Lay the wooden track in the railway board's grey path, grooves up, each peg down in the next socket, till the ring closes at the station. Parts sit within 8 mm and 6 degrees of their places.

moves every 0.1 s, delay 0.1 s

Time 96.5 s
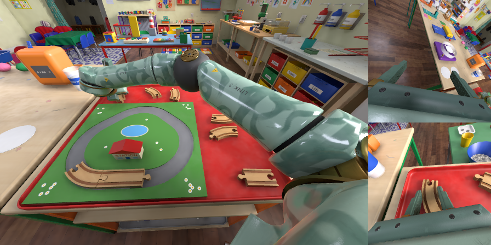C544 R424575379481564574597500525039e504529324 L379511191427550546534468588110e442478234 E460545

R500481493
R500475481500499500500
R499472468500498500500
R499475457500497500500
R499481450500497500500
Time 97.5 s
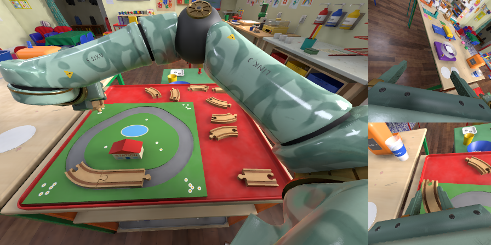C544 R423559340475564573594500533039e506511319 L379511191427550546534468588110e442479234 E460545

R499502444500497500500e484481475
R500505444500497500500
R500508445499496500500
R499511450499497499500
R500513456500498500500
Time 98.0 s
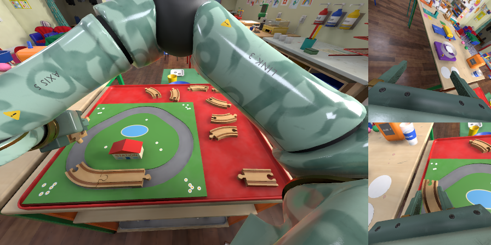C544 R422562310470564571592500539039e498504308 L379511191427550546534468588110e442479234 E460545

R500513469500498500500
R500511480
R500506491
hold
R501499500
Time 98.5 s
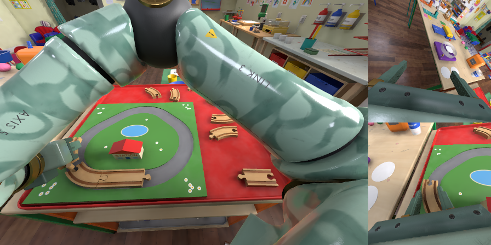C544 R422568298469564570591500540039e491506301 L379511191427550546534468588110e442479234 E460545

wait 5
R500502500
R500505500
R501506500
R501506500
R500507500
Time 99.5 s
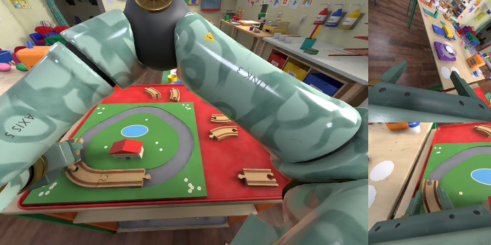C544 R422570298469564570591500540039e491507302 L379511191427550546534468588110e442479234 E460545

R500507499
R500506499
R501506499
hold
hold
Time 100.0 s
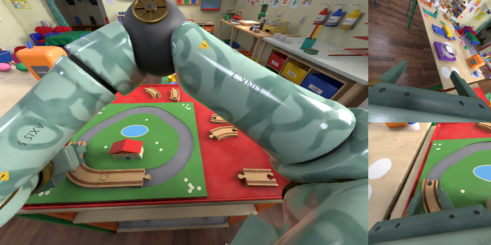C544 R422574299469564570591500540039e490509302 L379511191427550546534468588110e442479234 E460545

hold
R500499500500500500514
hold
hold
hold
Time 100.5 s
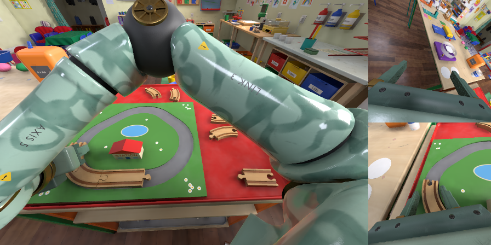C544 R422574299469564570591500540053e490509302 L379511191427550546534468588110e442479234 E460545

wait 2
Re499505502
Re500513508
R501500500e500521512
Re500523512
Re500520509
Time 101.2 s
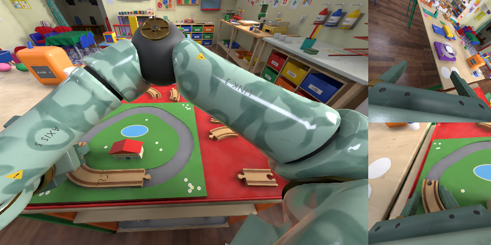C544 R422574299469564570591500541053e490515305 L379512191427550546534468588110e442479234 E460545

hold
hold
hold
hold
R503492502e503492501
R506484505500499500500e509480503
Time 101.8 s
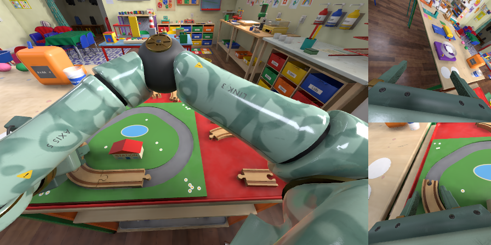C544 R422574299469564570591500541053e490520307 L379512191427550546534468588110e442479234 E460545

R514479513499496500500e519471510
R523478521498494499497e531466518
R529481528497493499500e541467524
R533485531497492499495e548480531
R536488533498491498500e553493534
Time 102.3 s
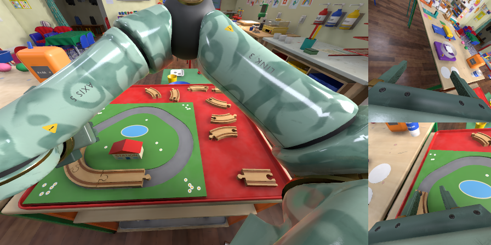C544 R431565307464566566588500548050e503505315 L379512191427550546534468588110e441479234 E460545

R536490534498491498497e556499532
R536492533498492498500e558503528
R537494534498492498496e562508525
R537496534497491498500e564510519
R537496534498491498497e563513513
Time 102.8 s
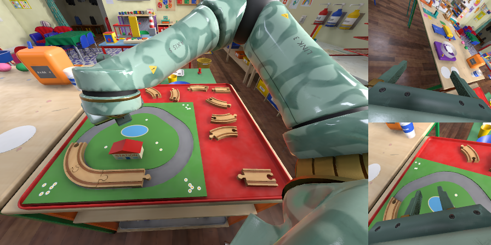C544 R451560325456570556579500562040e535504331 L379512191427550546534468588110e442479234 E460545

R538496533498491497500e562517508
R538498534498491497497e562520503
R537498534498492498500e557518497
R538499534498492498497e552520493
R538500534498491497500e548520490
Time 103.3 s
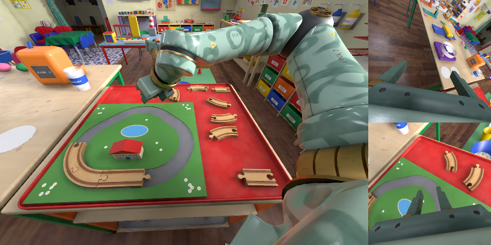C544 R471559343450574544566500575034e569514334 L379512191427550546534468588110e441479234 E460545

R538501533498491497497e541519488
R538502533499491497500e535517487
R537502533499491497496
R537503533499491497500
R538504533499491497497
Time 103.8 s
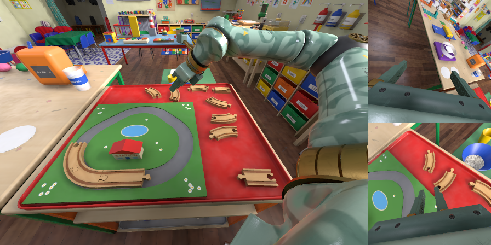C544 R491559361447578533553500585024e591524327 L379511191427550546534468588110e442478234 E460545

R538505533499491497500
R537505533499491497497
R537507532499491497500
R537508532499491497500
R534510529500491497500
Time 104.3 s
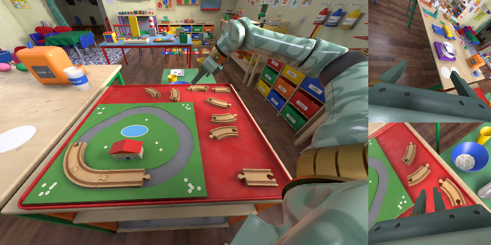C544 R512562379446581521538501593018e598529323 L379511191427550546534468588110e442479234 E460545

R529510525500493497500
R521509519500495497500
R514507512500497498500
R507504505500498499500
hold
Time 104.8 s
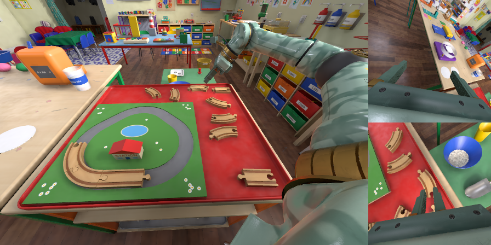C544 R526567391447584514526501596018e596530325 L379511191427550546534468588110e442479234 E460545

R500499500
hold
Re501496500
R496499499501497500500
R491499498501493500500
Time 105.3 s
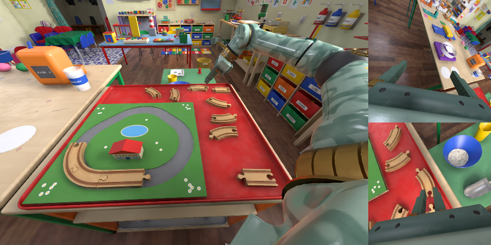C544 R526568392447584513525500597018e596529325 L379511191427550546534468588110e441479234 E460545

R486501498500490500500
R484501498500488500500
R482501497500487500500
R482501497500487500500
R482501497500487500500
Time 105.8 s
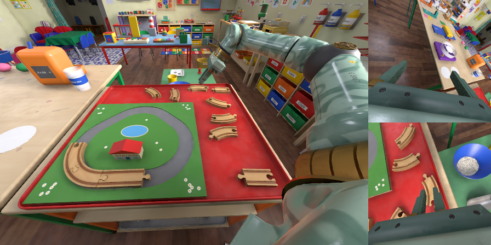C544 R518569391446584503504500600018e589527329 L379512191427550546534468588110e441479234 E460545

R483502497500487501500
R483502497500487501500
R483502498500487500500
R483503498500487500500
R484505497500488500500
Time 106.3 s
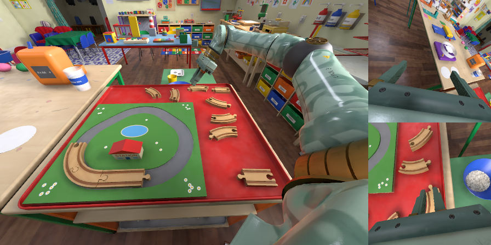C544 R508570390447584489479500598018e577526334 L379512191427550546534468588110e441479234 E460545

R488508498500491500500
R492511498500494500500
R497511499
R499510500
R501505500
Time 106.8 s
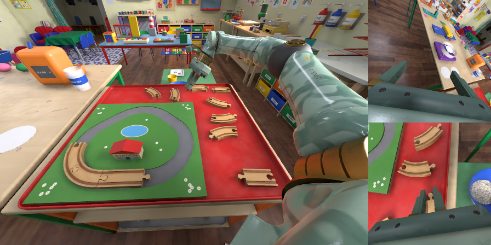C544 R503575390449584482467500595018e569527337 L379512191427550546534468588110e441479234 E460545

hold
hold
R500499499501500500482
hold
hold
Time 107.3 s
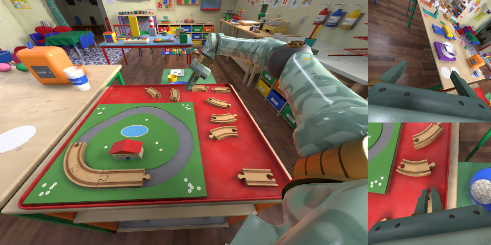C544 R504577389448584483468499595010e569528337 L379512191427550546534468588110e441479234 E460545

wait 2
R500499496
R500498493
R501499491
R501499491500500500510
R501499495500500500508
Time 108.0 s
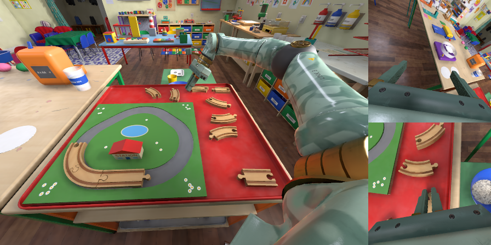C544 R503577387449584483468499595010e572528336 L379512191427550546534468588110e441479234 E460545

hold
R500500499
R500499499
R500492499
R501487500500501500535
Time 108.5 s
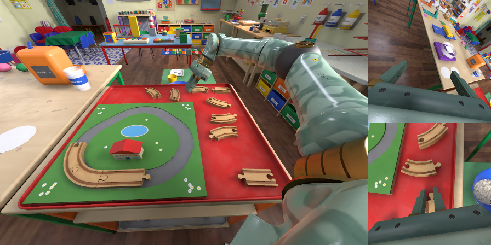C544 R504577386449584483468499595018e573528336 L379512191427550546534468588110e441479234 E460545

R507488501500505500500e508494497
R515493502500510500500e517495495
R521495503500514501500
R524494504500516501500
R525493505500517500500
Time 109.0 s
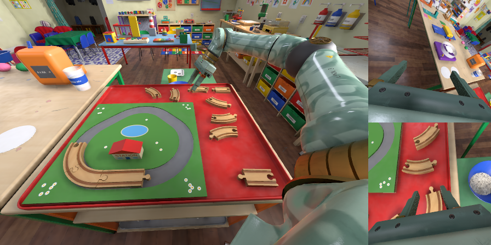C544 R509572387446584490481499598053e580526333 L379511191427550546534468588110e442479234 E460545

R522494504500515500500
R517496503500511500500
R511497502500508500500
R505498500
R502499499
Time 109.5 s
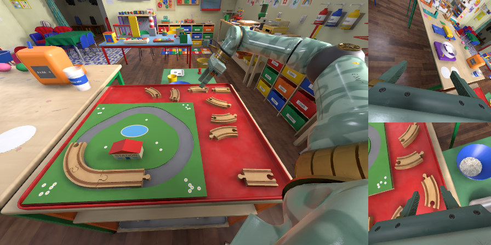C544 R519569389445584503505499600053e591528328 L379511191427550546534468588110e442479234 E460545

hold
hold
R496504500
R492509501500500499500
R493511501
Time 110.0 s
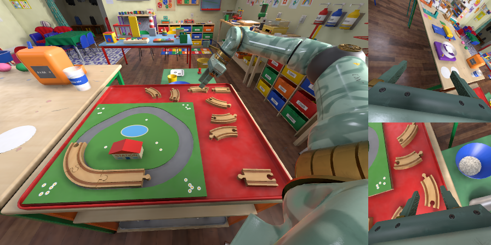C544 R518571389445584504506500600053e591528328 L379511191427550546534468588110e441479234 E460545

R497511500
R500510499
R501508500
R500504500
hold
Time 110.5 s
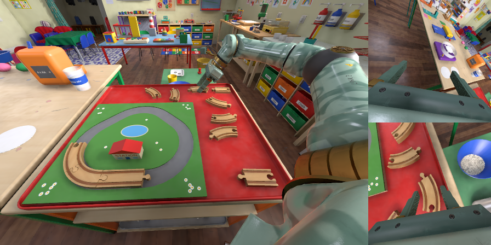C544 R517576389446584504506500600053e590529329 L379511191427550546534468588110e442479234 E460545

R500499499
R500499499500500500460
R501499499500500500460
R500499499500500500460
R500499500500500500490
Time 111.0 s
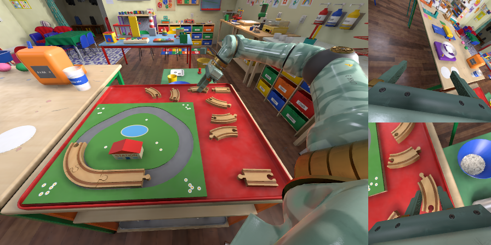C544 R517576389446584504506500600039e590529329 L379511191427550546534468588110e442479234 E460545

R500498500500499500490
R498492498500499500490
R494484495500498500500
R485478488500494500500
R475477481500491500500
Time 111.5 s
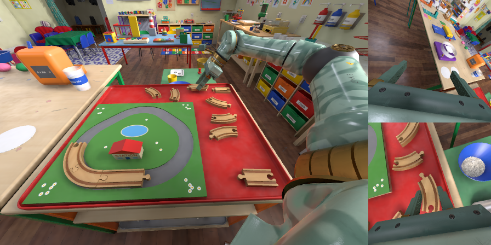C544 R515572388446584502503500600039e589528329 L379511191427550546534468588110e441479234 E460545

R467479475500488500500
R462483471500486501500e482487507
R460487470499485501500
R459489469499485500500
R459492469500485500500
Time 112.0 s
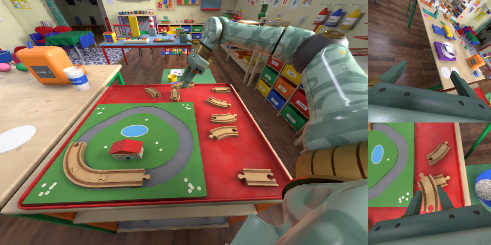C544 R496563374447584488479500598039e581522332 L379511191427550546534468588110e442479234 E460545

R459493469500484501500
R459495469500484501500
R459496469500485500500
R460497469500485500500e465492503
R460498469500485501500e463494502
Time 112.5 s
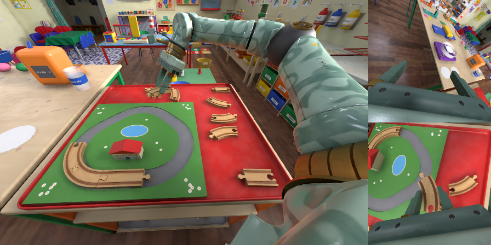C544 R473560357453584474451500587039e564519336 L379511191427550546534468588110e442479234 E460545

R459499469500485501500e459497501
R459501469500485500500e458498498
R460501468500485501500
R461501469500485501500
R460504470500485500500
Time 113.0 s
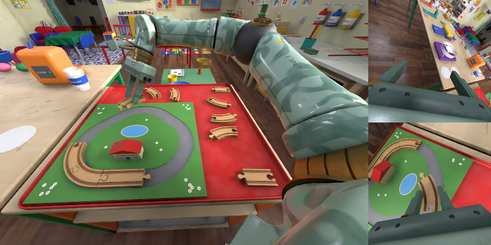C544 R450561341462584461428500570039e541517336 L379512191427550546534468588110e441479234 E460545

R460505469500486500500
R461506469500486501500
R463507469500485501500
R467510470500486500500
R473511472500488500500
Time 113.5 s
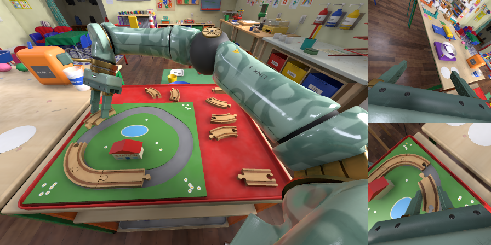C544 R429565324475584452411500547039e514520328 L379512191427550546534468589110e441479234 E460545

R481510480500492501500
R488507488500495501500
R494504494
R498501498
hold
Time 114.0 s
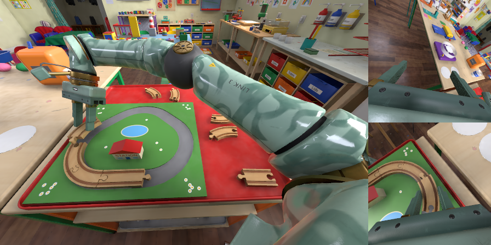C544 R421569317480584449407500536039e500524319 L379512191427550546534468588110e442479234 E460545

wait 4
R502501498501499500500
R502503497502499499500
R502503498
R501503498
R501503499
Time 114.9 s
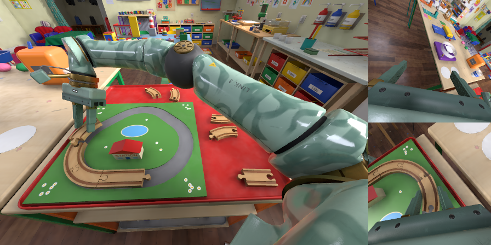C544 R421570316481585451407500535039e500524320 L379512191427550546534468588110e442479234 E460545

R500503500
R500504500
R500505500
R501506500
R501505499
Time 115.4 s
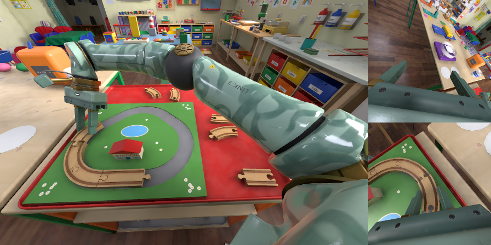C544 R421573316481585450407500535039e500526320 L379512191427550546534468588110e441479234 E460545

hold
R500500500
hold
hold
R501499499500500500514
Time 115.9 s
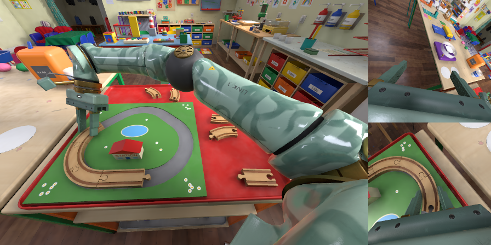C544 R421574316481585450406500535039e500527320 L379512191427550546534468588110e441479234 E460545

hold
hold
R500499500
R501498500
R505494502500502500500
R511488506500503501500
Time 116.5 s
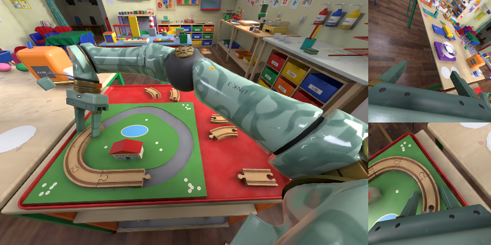C544 R422574316481585450406500535053e501526320 L379512191427550546534468588110e442479234 E460545

R521485514499506501500
R530486520497509501503e542490525
R538489523497511502500e551491527
R542490524497512502500e556495525
R544491524497513502500e557497520
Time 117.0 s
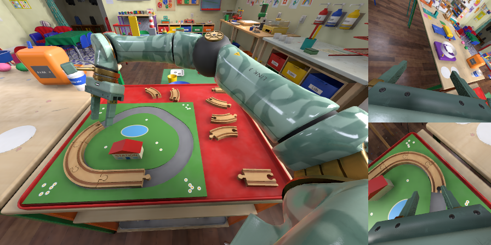C544 R434568324473583451412499548056e519522331 L379512191427550546534468588110e442479234 E460545

R544494524497513501500
R545495524497512501500
R545495524497512502500
R545496524497512502500
R544496524497512502500
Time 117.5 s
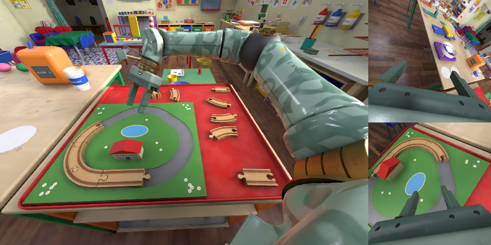C544 R459565337458579455426499568056e550522338 L379512191427550546534468588110e441479234 E460545

R544497524497512502500
R545498524498512502500e545505492
R545498524498512503500e544505489
R545498524498512503500
R545499524498512503500
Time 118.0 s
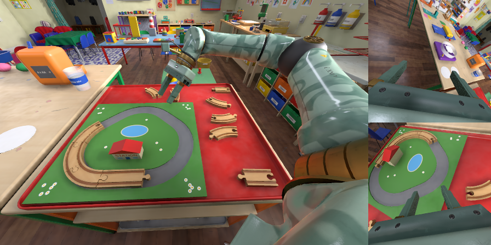C544 R483564350444574463444500583056e577525334 L379511191427550546534468588110e442479234 E460545

R545499524498512502500
R545500525498513502500
R545500525499513503500
R545500525499512503500
R545501525499512503500
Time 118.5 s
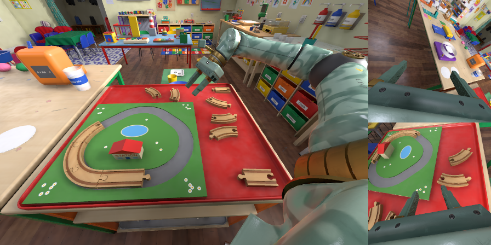C544 R508563363432569475466500594056e596532325 L379511191427550546534468588110e442478234 E460545

R545501525499513503500
R546501525499513503500
R546502525500513503500
R544503525500512503500
R541504523500511503500
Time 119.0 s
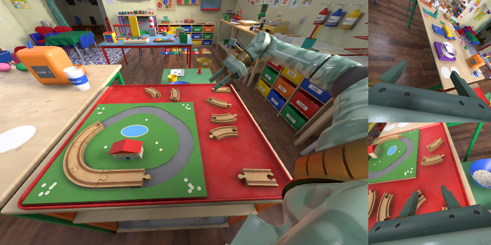C544 R533564377424564492489500599056e606536317 L379511191427550546534468588110e442478234 E460545

R537504520500510503500
R527503515500508502500
R518502510500506501500
R509501505
R503500501
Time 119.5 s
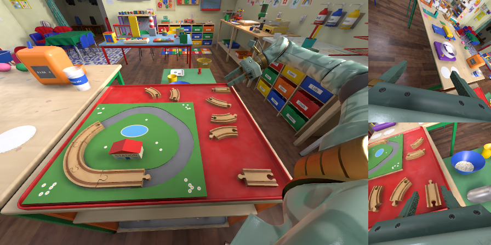C544 R550566387420560504506500600056e609537314 L379511191427550546534468588110e442479234 E460545

hold
hold
R492504499
R485510500
R486514500
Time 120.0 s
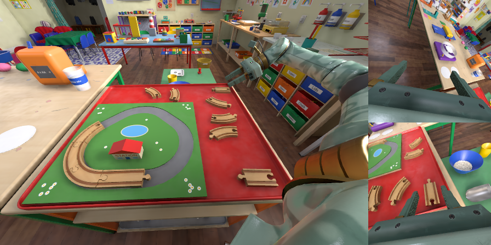C544 R549567387421561505506500600056e609537314 L379511191427550546534468588110e441479234 E460545

R491516499501500501500
R496515499
R500511500500500500500
R501506500
hold
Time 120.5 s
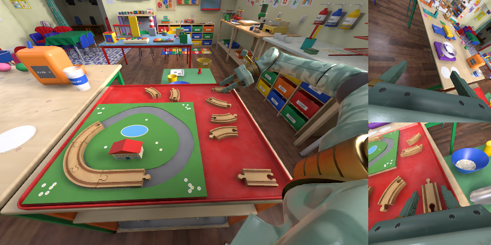C544 R545575387420560505506500600056e608538315 L379511191427550546534468588110e442479234 E460545

hold
R500499499500500500460
R500499499500500500460
R500499500500500500460
R500499500500500500490
R500498499500500500490
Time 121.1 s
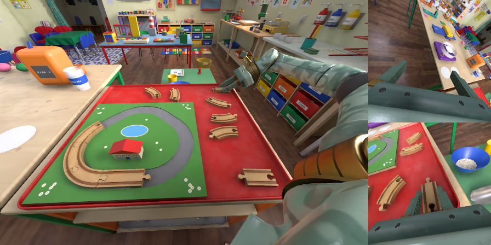C544 R545576387420560505506500600039e608538315 L379511191427550546534468588110e442479234 E460545

R498491498500500500490
R493483496500498500500
R481478490500496500500
R469477484500493500500
R461479480500491500500
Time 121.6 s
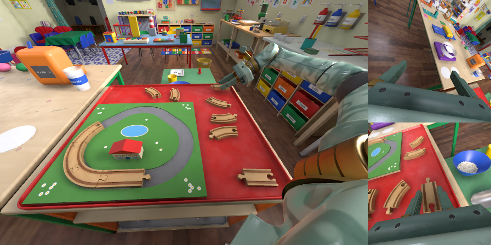C544 R541570385420560503503500600039e608537315 L379511191427550546534468588110e441479234 E460545

R456484478500490501500
R454487476500490501500
R454490475500490501500
R453492475500489500500
R453493476500489500500e479493516
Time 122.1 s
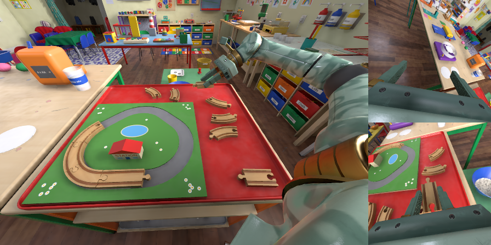C544 R517562373421560488485500599039e602535321 L379511191427550546534468588110e442479234 E460545

R453495476500490501500e477491516
R453496476500490501500
R454497476500490500500
R453498475500489500500
R453499475500489501500
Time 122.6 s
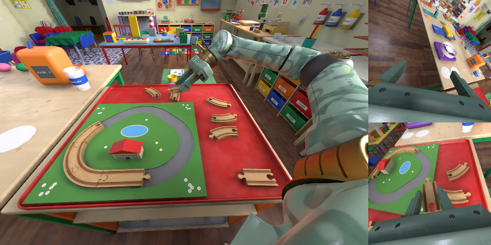C544 R491560361425560472466501594039e588532330 L379511191427550546534468588110e442479234 E460545

R454501476500490501500
R454501476500490501500e461495512
R453502475500490500500e458495510
R454503476501490500500e455497508
R454505476500490501500e452500506
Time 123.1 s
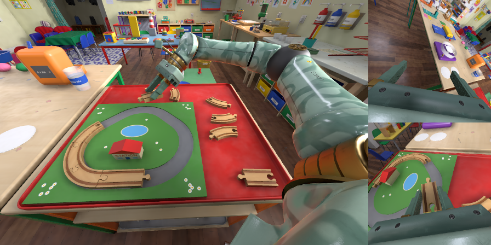C544 R465560348432560458447500585039e567529338 L379511191427550546534468588110e442479234 E460545

R455506476500490501500
R456508476500490500500
R459509478500491500500
R464510481500492500500
R474510486501494501500
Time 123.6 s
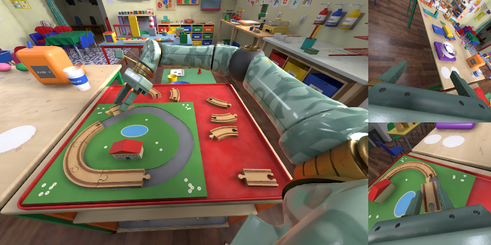C544 R441564335442560445432501573039e540531339 L379511191427550546534468588110e442479234 E460545

R483508491501497501500
R492504496500499500500
R498500498
hold
hold
